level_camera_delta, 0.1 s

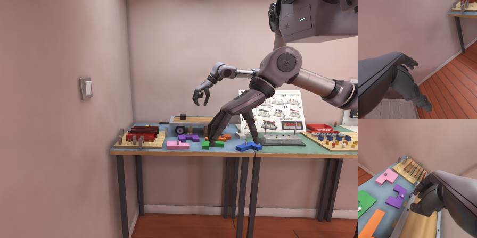R 132 215 1218, 0 100 0, -100 0 1, 23, tips 15 28 124, 22 66 125, 5 66 125, -11 40 66, -27 38 60. L 148 193 536, 1 100 -9, 100 -2 -9, 96, tips 15 12 123, 26 -105 124, 5 -106 125, -16 -106 122, -40 -102 103. Base. Camera 415, 0 24 97, 100 0 0

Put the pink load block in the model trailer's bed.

R476521474500489500501t500500500i500499500m500500500r500500500l500500500 L500500500500500500500
